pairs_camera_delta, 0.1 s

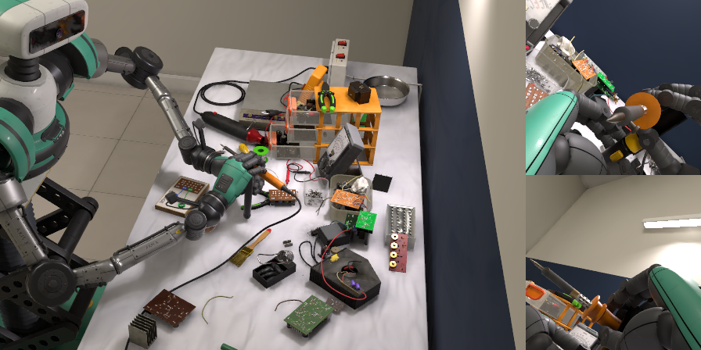R -28 -17 1750, 57 -15 81, 24 -91 -34, 12, tips 17 37 123, 21 65 126, 4 63 126, -13 63 121, -28 58 109. L -35 34 1772, 28 63 -72, -96 13 -26, 16, tips 15 -30 125, 24 -61 125, 6 -61 125, -10 -41 63, -21 -40 57. Base. Camera 1181, 4 -80 -59

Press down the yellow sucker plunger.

R: position x=+3 y=+9 z=+7 rotation rx=-0.1 ry=+0.1 rz=+0.3 grip=-12 thumb thumb_x=+0 thumb_y=+16 thumb_z=-7 index index_x=-1 index_y=-16 index_z=-5 middle middle_x=+1 middle_y=-7 middle_z=-3 ring ring_x=+0 ring_y=-3 ring_z=-1 little little_x=+0 little_y=-1 little_z=+0 | L: position x=+1 y=+0 z=+0 rotation rx=+0.0 ry=+0.0 rz=+0.1 grip=-15 thumb thumb_x=+0 thumb_y=-3 thumb_z=-1 index index_x=+0 index_y=+3 index_z=-1 middle middle_x=+0 middle_y=+3 middle_z=-1 ring ring_x=+0 ring_y=+0 ring_z=+0 little little_x=+0 little_y=+0 little_z=+0
